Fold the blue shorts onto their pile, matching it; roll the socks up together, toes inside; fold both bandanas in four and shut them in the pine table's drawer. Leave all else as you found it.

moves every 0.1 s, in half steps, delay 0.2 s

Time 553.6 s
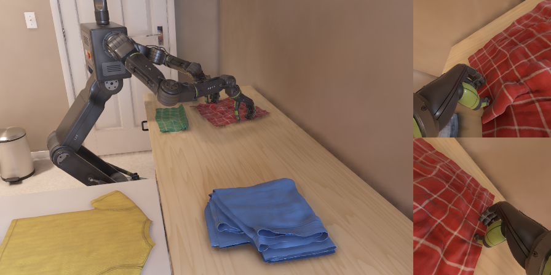C525 R536662658500600500586500550031t515522625i521569625m504567625r487568622l472572609e455610601 L500659714501600500420501439032t514478624i521430625m504431625r487432622l472429609e422602750

R491506496t500505500i500496500m500495500r500495500l501494500 L493506496t501496500i500504500m500505500r500506500l500505500
R491506496t500505500i500496500m500495500r500495500l501494500 L491506496t501496500i500504500m500505500r500506500l501505500
R493506496t500505500i500496500m500495500r500495500l500494500 L491506496t501495500i500505500m500505500r500506500l501505500
R493506496t500505500i500496500m500495500r500495500l500494500 L491506496t501496500m500505500r500506500l500505500
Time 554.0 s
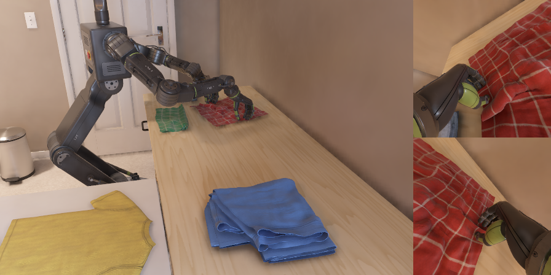C525 R535662657500600500586500550020t515528625i521564625m504561625r487562622l472565609e454610599 L499659713501600500421501439023t514474624i521434625m504437625r487439622l472436609e422603750

R491506496t500505500i500495500m500495500r500495500l500494500 L491506496t501496500i500505500m500505500r500506500l500505500
R491506496t500506500i500495500m500495500r500495500l500494500 L493506496502500500500t501496500i500504500m500505500r500506500l500505500
R493506496500500498500t500505500i500495500m500495500r500494500l500494500 L493506496t501496500i500504500m500505500r500506500l500505500
R493508496t500506500i500495500m500495500r500494500l500494500 L491506496t501496500i500504500m500505500r500506499l500505500
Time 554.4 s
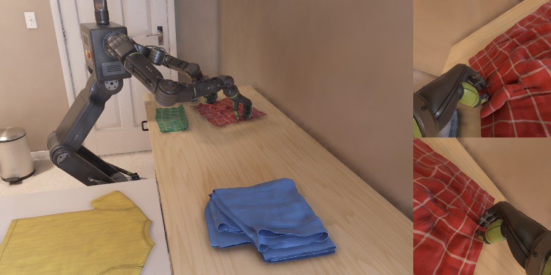C525 R534662656500600500586500550009t515533625i521559625m504555626r487556622l472557610e453610598 L498659712501600500421501439012t514468624i521440625m504443625r487447622l472442609e422603751

R491508496t500507500i500495500m500494500r500494500l500495500 L490506498t501496500i500504500m500505500l500505500
R493508496t500507500i500495500 L492506498t500496500i500505500m500505500l500505500
R495508497i500494499m500498499 Lt500495500i500505500m500506500
R495508497t500503499i500493499 Lt500494500i500506500m500501500
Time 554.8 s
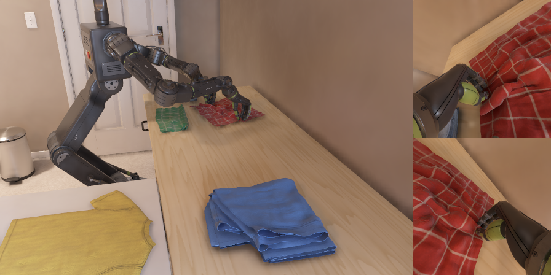C525 R533661656501600501586498550000t515537625i521554626m504550626r487549622l472550610e452609597 L497659712501600501421502439004t515465624i521444626m504448626r487453621l472448609e422603750

Rt501518494i499491497m501493497 L494508499t499499500i500507499m501500499
Rt503530486i498486493m501490495 L494508499t499496499m501502499
Rt505541478i497480490m501487493 L494506499t500483494i499510496m501508497
Lt502470487i498515493m501512495
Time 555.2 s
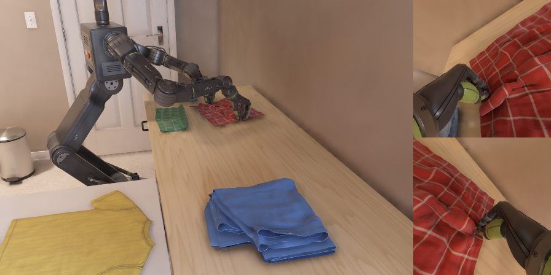C525 R533661656501600501586498550000t515538626i522551626m504549626r487547622l472549610e452609597 L497659711501600501421502439002t516464625i521448626m504448626r487453621l472451609e422603750

Lt503461480i498520490m501514493
hold
hold
hold
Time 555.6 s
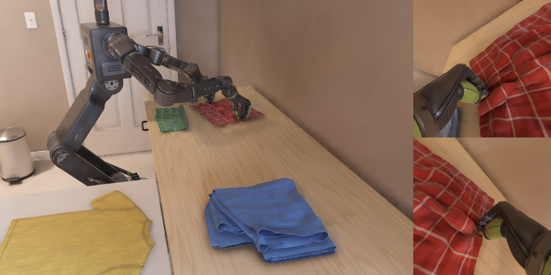C525 R533662656501600501586498550000t515540625i522552626m505549626r487547622l472549610e452609596 L497659711501600501421502439000t517461625i519448626m504451626r487453621l472451609e422603750

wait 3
R496496499 L498494500
R496486499 L498486500
R496478499t505539479 L498478502
R496472499 L496474501
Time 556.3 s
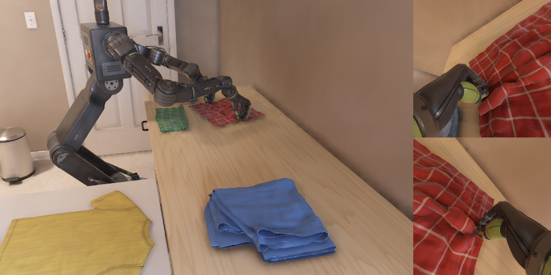C525 R533661656501600501586499550000t515540625i521551626m505549626r487547622l472549610e452609596 L497658711501600501421501439000t519461625i521448626m504454625r487453621l472451609e422603750

R496470501 L496474501m500501500
R498472502 L496474501t504472484i497526488
R498474502 L498474502
R498474502 L500474502
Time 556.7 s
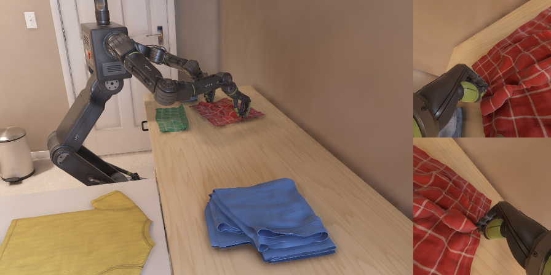C525 R533656656501600501586499550000t515541625i522552626m505549626r487547622l472549610e452607595 L497653711501600501421501439000t516453622i522444627m505462620r487453621l472451609e423601752

R498474500 L498474502e508482502
R498476500 L498476502e507478504
R498482502 L498484502e506486499
Lt504473484e503494496
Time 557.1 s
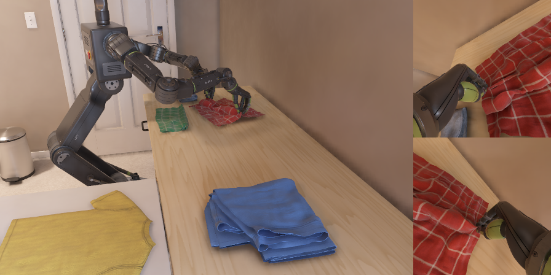C525 R533652656501600501586499550000t515541625i522552626m505549626r487547622l472549610e453606595 L497649711501600501421501439000t516452622i522444627m505462620r487453621l472451609e423599753

hold
hold
hold
hold
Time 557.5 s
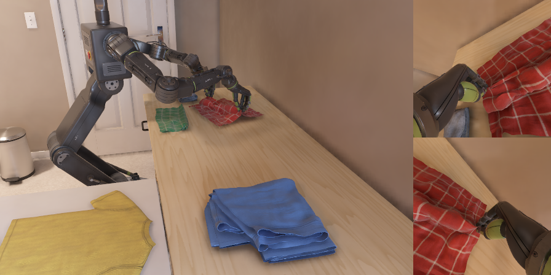C525 R533650656501600501586499550000t515541625i522552626m505549626r487547622l472549610e453605594 L497647711501600501421501439000t516452622i522444627m505462620r487453621l472451609e424597753

R496498499
hold
hold
R498498502
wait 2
R498494502 L498494502
R494480499500504498500 L500482502500504498500
R491466496501506496500 L501468504501510496500
R489460496501508496500 L501460504501512496500
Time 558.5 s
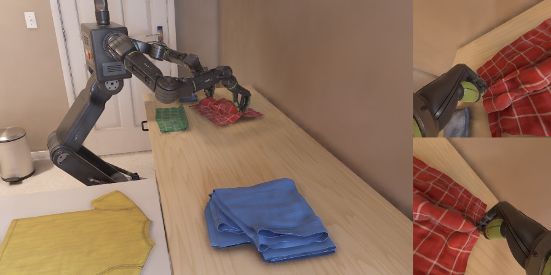C525 R533650656501600501586499550000t515541625i522552626m505549626r487547622l472549610e453605594 L497647711501600501421501439000t516452622i522444627m505462620r487453621l472451609e424597753

R488458498500508498500 L503458505500512498500e507468514
R487458495500508498500 L507460504502510498500e508460510
R487458493500506498500 L507460504502510498500e507466508
R485460493500508498500 L505460503500512498500e504474509
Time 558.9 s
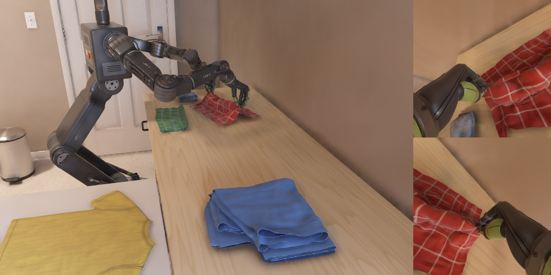C525 R531643655503600501589497546000t515541625i522552626m505549626r487547622l472549610e452602592 L498640712503600501416503446000t516452622i522444627m505462620r487453621l472451609e425593757

R485460493503508496500 L507460504500514498500e502478511
R483462494501510496500 L509462504501516496500e502480511
R481462494501512496500 L507464504501518496500e501480513
R481460494501514496500 L510462502501518496500e501470513
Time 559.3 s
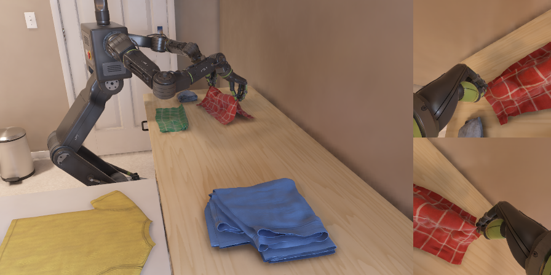C525 R529635653505600502591495540000t515541625i522552626m505549626r487547622l472549610e451598588 L500632712505600503412505453000t516452622i522444627m505462620r487453621l472451609e426587759

R479464492500514498500 L512462502501518496500e501460513
R479464492500512498500 L512462502501518496500e502466509
R479464492501512496500 L512464502500516498500
R477464491501514496500 L514464503500516498500
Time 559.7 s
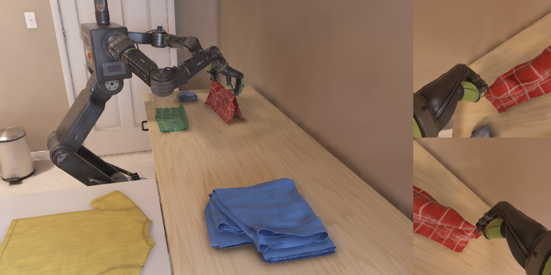C525 R525627651508600502595492531000t515541625i522552626m505549626r487547622l472549610e449595585 L503624713508600503406508466000t516452622i522444627m505462620r487453621l472451609e426580763

R479468492500512498500 L514468503501516496500
R485478495 L507478504
R492490498500502500500
hold
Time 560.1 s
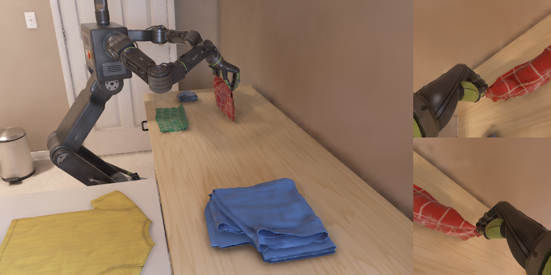C525 R522620649510599502597490522000t515541625i522552626m505549626r487547622l472549610e448590583 L506617713510599503403510477000t516452622i522444627m505462620r487453621l472451609e426576764

hold
hold
hold
hold
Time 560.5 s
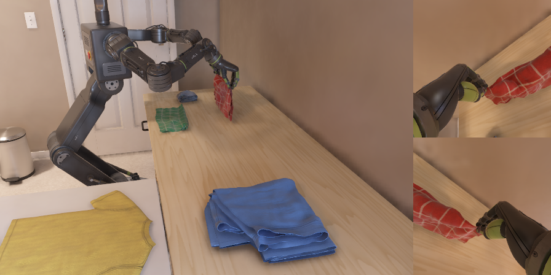C525 R521619649510599502597490521000t515541625i522552626m505549626r487547622l472549610e448590582 L506616713511599503403511478000t516452622i522444627m505462620r487453621l472451609e426576765

hold
hold
hold
hold
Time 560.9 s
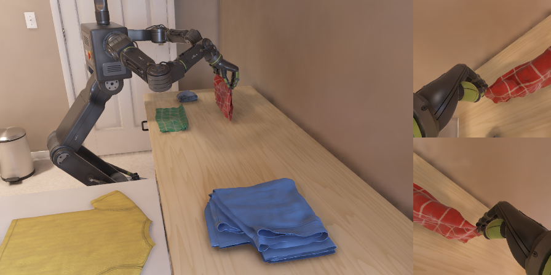C525 R521619649510599502597490521000t515541625i522552626m505549626r487547622l472549610e448590582 L506616713511599503403511478000t516452622i522444627m505462620r487453621l472451609e426576765

hold
hold
hold
hold
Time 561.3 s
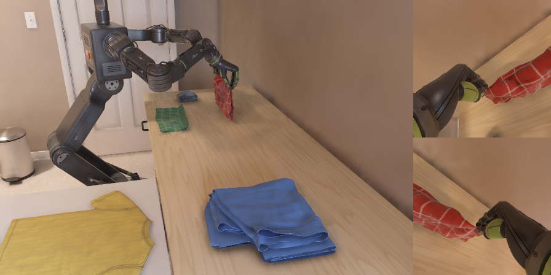C525 R521619649510599502597490521000t515541625i522552626m505549626r487547622l472549610e448590582 L506616713511599503403511478000t516452622i522444627m505462620r487453621l472451609e426576765

R498498502
R499498506 L497498505
R500496510 L498498510 B499498498
R501496516500498498500 L497498516 B497497497
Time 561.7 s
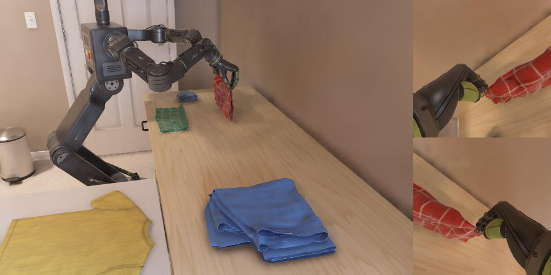C525 R521619649510599502597490521000t515541625i522552626m505549626r487547622l472549610e448590582 L506616713511599503403511478000t516452622i522444627m505462620r487453621l472451609e426576765

R502498519 L496496518500498500500 B496496495
R501498523500498500500 L496496522 B496495494
R504496529500498500500 L498496528500498500500 B495494493
R507498536500496500500 L499500535500498500500 B494493493
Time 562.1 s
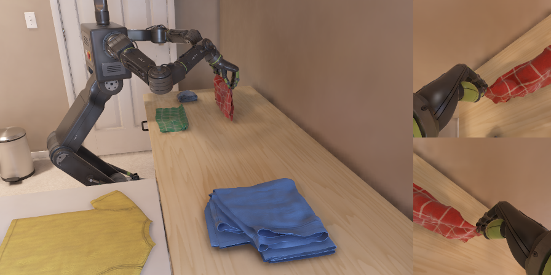C525 R521619649511599502597489521000t515541625i522552626m505549626r487547622l472549610e448592583 L506616714510599502403511479000t516452622i522444627m505462620r487453621l472451609e425576765

R506496540 L498498538500496500500 B494492491
R506496542500496500500 L497496542500496500500 B493491490
R509496547 L499498545500496500500e491492525 B492491489
R508498551500496498500 L498498549500496500500e488496528 B491490489
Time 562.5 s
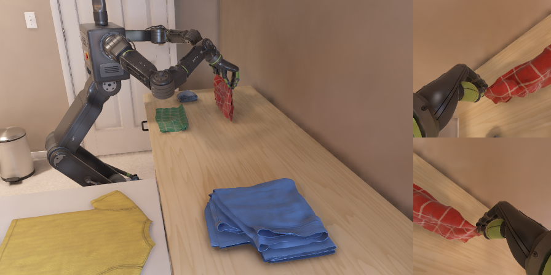C525 R521619649510599502597490521000t515541625i522552626m505549626r487547622l472549610e450598584 L506616714510599502403511479000t516452622i522444627m505462620r487453621l472451609e425577764

R509496555500494498500 L497496554500494500500e488500528 B491489488
R511496557500494500500 L496498556500494500500e488502528 B491488487
R510498559500494500500 L498498557500496500500 B490488486
R512498562 L498498559500496500500 B490488486
